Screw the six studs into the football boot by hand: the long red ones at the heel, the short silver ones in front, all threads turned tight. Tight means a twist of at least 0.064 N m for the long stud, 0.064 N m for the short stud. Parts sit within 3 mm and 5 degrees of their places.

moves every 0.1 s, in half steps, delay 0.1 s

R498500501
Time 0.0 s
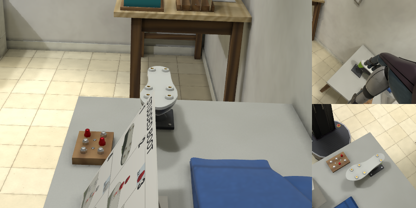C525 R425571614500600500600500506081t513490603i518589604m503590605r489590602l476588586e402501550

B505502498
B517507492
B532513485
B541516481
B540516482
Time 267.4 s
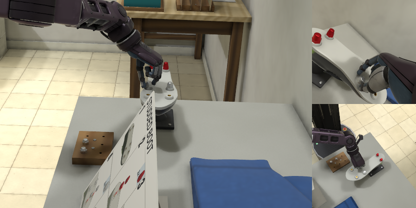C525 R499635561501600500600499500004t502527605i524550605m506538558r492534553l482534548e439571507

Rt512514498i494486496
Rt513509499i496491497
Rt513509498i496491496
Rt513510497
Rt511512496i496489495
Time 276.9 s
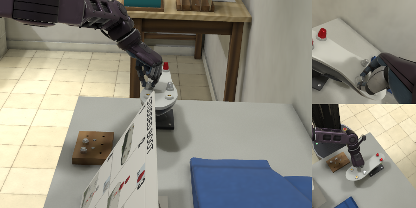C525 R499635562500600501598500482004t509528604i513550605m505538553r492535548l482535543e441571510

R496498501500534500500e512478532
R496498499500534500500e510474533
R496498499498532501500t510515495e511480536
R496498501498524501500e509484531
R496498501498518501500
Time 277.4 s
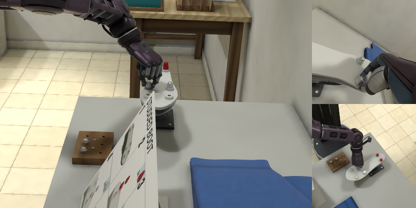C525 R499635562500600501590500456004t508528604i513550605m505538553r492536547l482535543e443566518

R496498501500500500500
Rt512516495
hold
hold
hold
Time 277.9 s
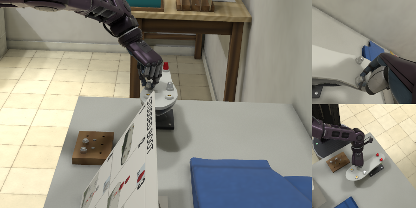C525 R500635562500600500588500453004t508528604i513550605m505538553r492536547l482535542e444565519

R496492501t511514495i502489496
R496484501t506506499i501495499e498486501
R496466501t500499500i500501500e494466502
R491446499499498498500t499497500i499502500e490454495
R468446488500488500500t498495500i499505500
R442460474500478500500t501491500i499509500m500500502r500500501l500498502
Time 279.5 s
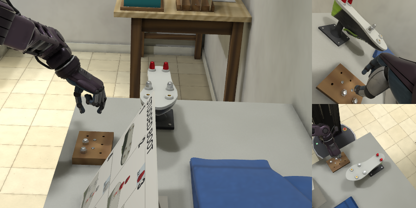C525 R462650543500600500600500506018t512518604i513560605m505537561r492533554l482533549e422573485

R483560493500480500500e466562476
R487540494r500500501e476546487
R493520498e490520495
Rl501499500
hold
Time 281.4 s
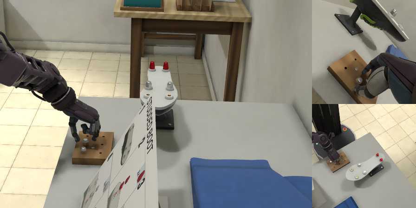C525 R460667542500600500598500518018t512518604i513560605m505537562r492533556l482532550e417589482

R499506503
hold
hold
R500500500500502500500
hold
hold
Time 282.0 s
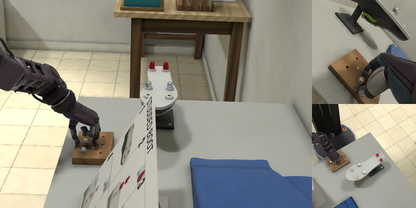C525 R460668542500600500598500518018t512518604i513560605m505537562r492533556l482532550e416591482

Rt501504500i500496500
R499500503
hold
Rt500503500i500496500
Rt500503500i500496500
Ri500496500
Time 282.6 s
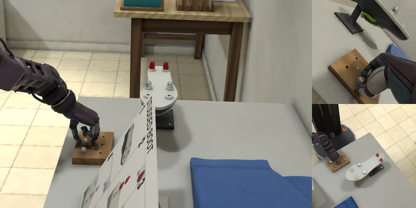C525 R460668542500600500599500517012t513523604i513557605m505537562r492533556l482532550e416591482

Rt500503500i500495500
Rt500503500i501495500
Ri501495500
Rt500503501i501494500
Rt500498501i501494500
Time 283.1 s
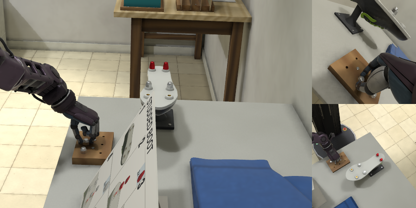C525 R460668542500600500599500517006t513526604i513553606m505537562r492533556l482532550e416591482

Rt500502499i500495498
Rt501507497i501492497m500500498r500501498l500501499
Rt501511497i501492497m500500497r500500497l500500498
Rt501511497
Rm500500497r500500498l501500498
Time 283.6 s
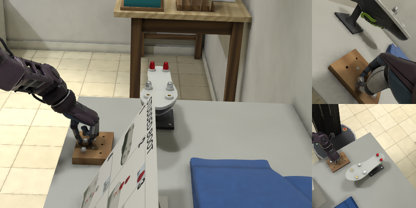C525 R460668542500600500599500517005t513526604i513550605m505537560r492534554l482533548e416591482

Ri501491497r500500498l501500498
Rm500500497r500500498
hold
Rt500509497m500500497r500500498l500500498
R498490501
R498478501
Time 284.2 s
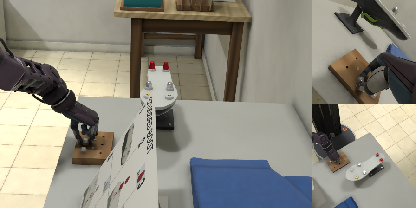C525 R460668542500600500599500517004t513527604i513550605m505537556r492533550l483533545e416591482

R501458502t501509498m500500498r500501498l500501499
R503438503500502500500
R510418503500504500500
R518404504500506500500
R532400505500506500500i501492497m500501499r499501499l500501499
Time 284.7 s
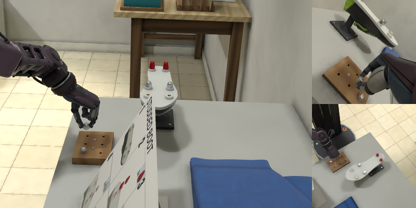C525 R461654542500600500599500515005t513527604i513550605m505537554r492534548l482534544e415585480

R543402508498506501500e515444505
R555406510498506501500
R562412512500506500500
R574426511500508500500
R585442512499508498500
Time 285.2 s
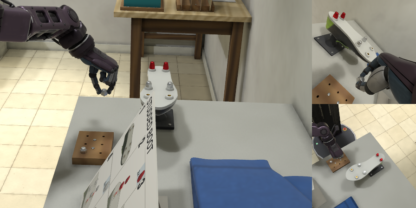C525 R474631544500600500600500510005t513527604i513550605m506538553r491535548l482535543e419573482

R597460514499506498500
R601476514500506500500e548484551
R605488513500506500500e551488558
R605496515499508498500
R590502512
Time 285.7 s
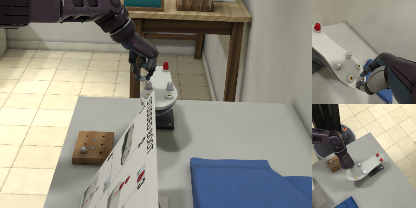C525 R498624546499600500600501504005t513527604i513550605m506538553r491535548l482535543e430567493

R572508510499506498500
R549514506
R527520505
R511516502
hold
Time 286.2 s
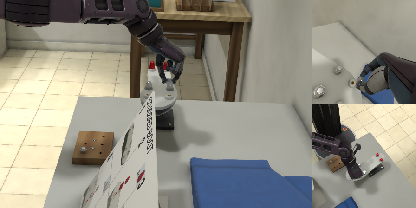C525 R513627548499600500600501501005t513527604i513550605m506538553r491535548l482535543e438570505

hold
R497500503499500498500
hold
hold
R498498501
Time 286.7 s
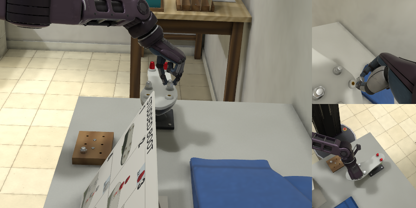C525 R513627548500600500600500501005t513527604i513550605m506538553r491535548l482535543e438571505

R498506501
R496518501
R497528503501500502500
R497524503
R499518503
R499510503
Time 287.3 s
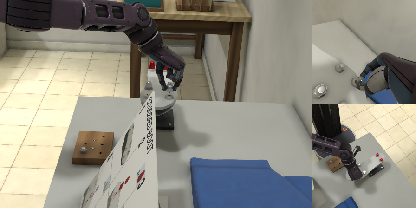C525 R513632548499600500600501501005t513527604i513550605m506538553r491535548l482535543e438573505

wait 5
R496498501
hold
hold
hold
R496500501t501505499i501496499
Rt500499500i500499500
R498502501t500498500i500502500
Rt500495500i500504500
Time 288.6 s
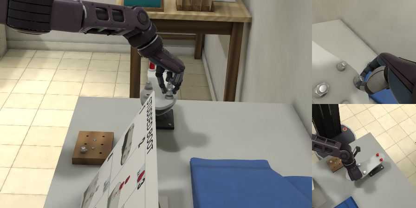C525 R512633548500600500600500501005t513527604i513552606m506538553r491535548l482535543e438574505

Rt500494500i500506500m500500502r500500501l500500501
Rm500499505l500499503
R497498503t500498500r500499505l500499502
Rt500507500i500494500m500499508r500499507l501498506
Rt500506500i500494500
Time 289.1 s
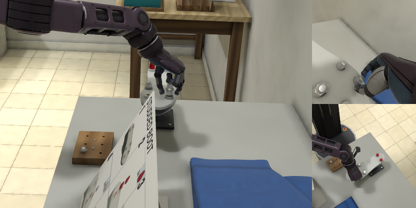C525 R513634548499600500600501501014t513521604i513558606m506537557r491535549l482534545e438574505

Rt500506500i500494500
Rt500505500i500493500l500500501
Ri500498500
Rt500504499i501494498
Rt501509497i502489496m500500498r500500498l500501498
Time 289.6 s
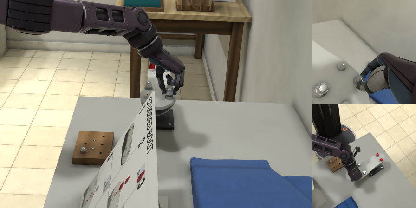C525 R512634548499600500600501501005t513527605i513552606m506537562r491534555l482533550e438574505

Rt501513495i502485494m500500497l501500498
Ri502486495r500500497l501500498
Rt501514495i502485495m500500497l501500498
Rr500500498
Rm500500497r500500498l500500498
hold
Rm500500497r500500498l500500498
hold
Rm500500498r500501498l500501498
Rm500500498r500501498
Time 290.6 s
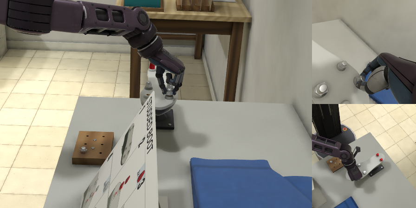C525 R513634548500600500600500501004t513528604i513551606m506537555r492534549l482533544e438574505

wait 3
Rm500501499r500501499l500501499
hold
hold
Rt501507498i501493498m500499501r500499501l500499501
Rt500496500i500504500m500499502r500499502l500499502
Rt499495500i501505500m500499503r500499503
Rt495497500i505503500m500500503l501500502
Rt491501500i509499500r500500502
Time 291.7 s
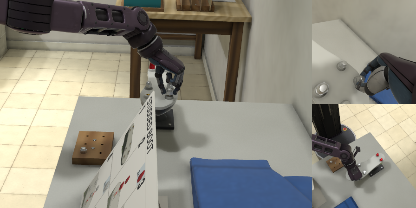C525 R512634548499600500600501501009t512524604i513554606m506537555r492534550l482534544e438574505

Rt489505500i510496500m500500502r500500502l501500502
Rt493506500i507494500
Rt500508500i501492499
Rt507512499i495488497m500500501r500500501
Rt511514497i493485495
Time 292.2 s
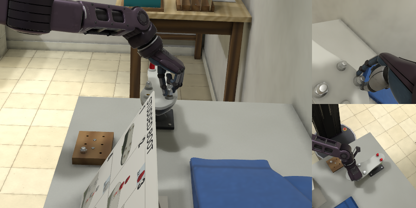C525 R512634548499600500600501501000t502530604i523548606m506537558r492534552l482534547e438574505

Rt512509498i495490496l500499501
Ri496490496m500500501
Rt512509497
Rt511511496i496489495
Rt510513496
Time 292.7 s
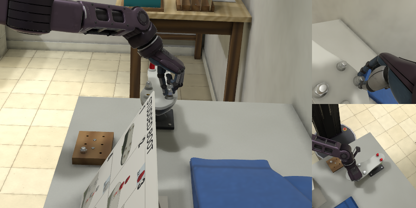C525 R513634548500600500600500501001t507529605i520548606m506537559r492534553l482533547e438574505

Rt510514495i497487495r500500501
hold
Rt507515494
hold
Rt502499499i498501499
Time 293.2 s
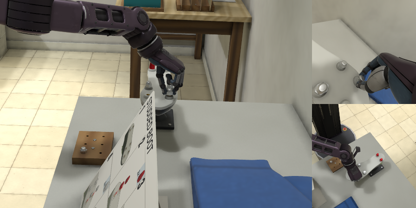C525 R512634548500600500600500501003t512528605i515551606m506537559r492534553l482533548e438574505

Rt501496500i497504500
Rt501495500i498505500
Rt498497500i502503500
Rt492500500i507500500
Rt488504500i510496500
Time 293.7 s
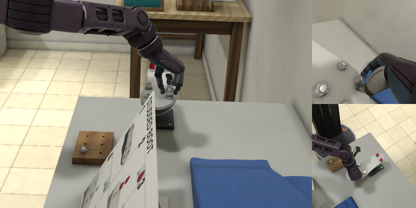C525 R512634548499600500600501501010t512523605i514555606m506537559r492534553l482533548e438574505

Rt489506500i509495500
Rt496508499i504493499
Rt505511499i497489498
Rt511514497i494486495
Rt513509499i495489497
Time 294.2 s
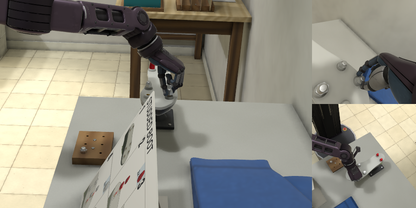C525 R512634548499600500600501501000t503532604i522547606m506537559r492534553l482533548e438574505

Ri496490496
Rt512509498
Rt511510497i496489495
Rt511512496i496488495
Rt510513495i496487494
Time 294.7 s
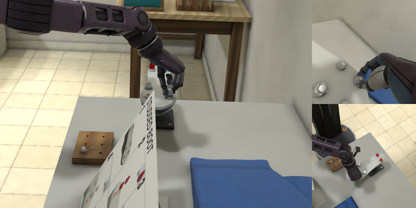C525 R513634548500600500600500501001t507529605i519549606m506537559r492534553l482533548e438574505

Rt509514494
hold
hold
Rt503500500i498500500
Rt502497500i497503500
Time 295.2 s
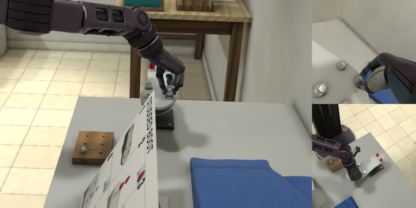C525 R513634548499600500600501501003t511528605i515550606m506537559r492534553l482533548e438574505

Rt502495500i497505500
Rt500497499i500503499
Rt494499500i505501500
Rt490502500i510498500
Rt489505500i511495500
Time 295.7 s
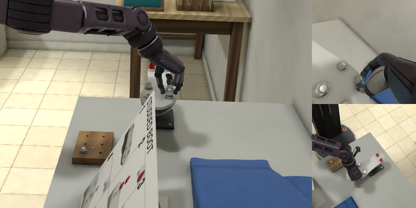C525 R512634548499600500600501501010t510524604i515555606m506537559r492534553l482533548e439574505

Rt494507500i507494500
Rt501510499i500491498
Rt508513498i494487496
Rt511514497i493486495
Rt512509499i495490497
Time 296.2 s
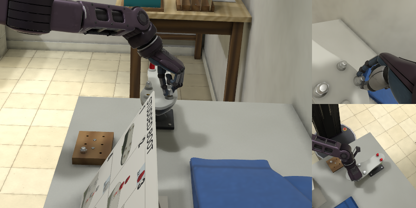C525 R512634548499600500600501501000t503531604i522547605m506537559r492534553l482533548e438574505

Rt512509498
hold
Rt510512496i496488495
Rt509513495i496487494
Rt509514494
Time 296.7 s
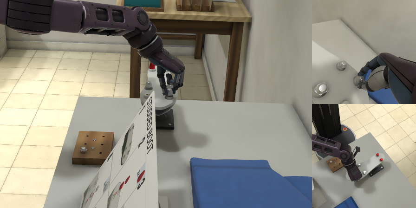C525 R513634548500600500600500501002t509528605i518550607m506537559r492534553l482533548e438574505

Rt508515494
Rt507516494
hold
Rt501499500i498502500
Rt501496500i498505500
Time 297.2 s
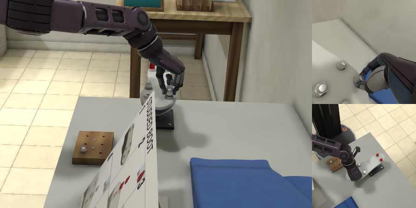C525 R513634548500600500600500501003t513528605i515551606m506537559r492534553l482533548e438574505

Rt500495500
Rt496497500i503502500
Rt491500500i508499500
Rt488504500i510496500
Rt491507499i508494499
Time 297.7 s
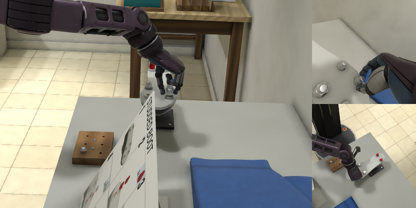C525 R512634548499600500600501501009t508524605i518554606m506537559r492534553l482533548e438574505

Rt498509499i502492499
Rt506512498i496489497
Rt511514498i494486496
Rt512509499i495490497
Rt512509498
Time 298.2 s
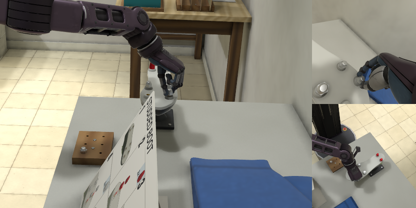C525 R512634548499600500600501501000t503532604i521547606m506537559r492534553l482533548e438574505

Ri496490496
Rt511511496
Rt510512495i496488494
Rt510514495i497487494
Rt509515494
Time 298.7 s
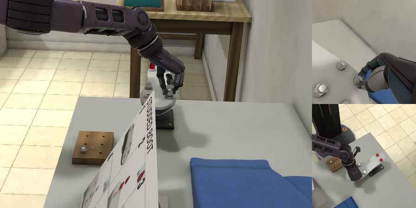C525 R513634548500600500600500501003t510528605i517550606m506537559r492534553l482533548e438574505

hold
hold
Rt501500500i498500500
Rt501496500i498503500
Rt501495500i498504500
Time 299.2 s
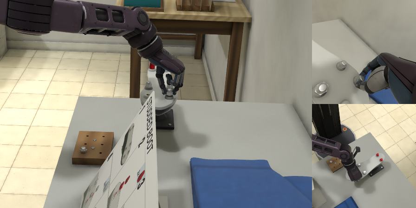C525 R513634548500600500600500501005t513527605i514552606m506537559r492534553l482533548e438574505

Rt498497499i501503499
R498500501t493499500i506501500
Rt489503500i510498500
Rt489505500i510495500
Rt494507499i505493499
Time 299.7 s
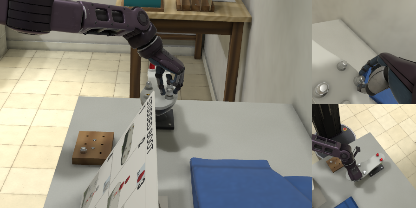C525 R512634548499600500600501501008t505525605i521554606m506537559r492534553l482533548e439574505

Rt503510499i499490498
Rt510514498i494486496
Rt511514498i494486496
Rt512509499i495490497
Rt512509498
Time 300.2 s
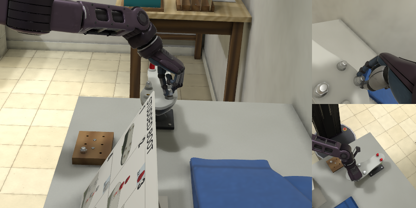C525 R512634548500600500600500501000t503532604i522547606m506537559r492534553l482533548e438574505

Rt512510497i495490495
Rt511511496i496488495
Rt510513495i496487494
Rt509514494
Rt508515494
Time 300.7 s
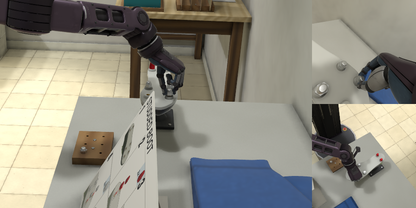C525 R513634548500600500600500501003t510528605i516550606m506537559r492534553l482533548e438574505

hold
Rt505516494
Rt500498500i499502500
Rt500495500i499505500
Rt498495500i500504500
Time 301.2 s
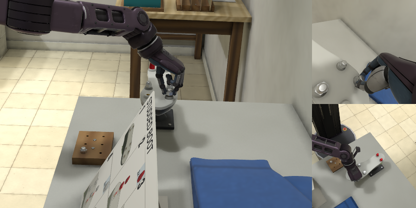C525 R513634548500600500600500501005t514527605i513552606m506537559r492534553l482533548e438574505

Rt494498500i504502500
Rt490502500i509499500
Rt488505500i511496500
Rt492506499i508494499
Rt500509499i501492499
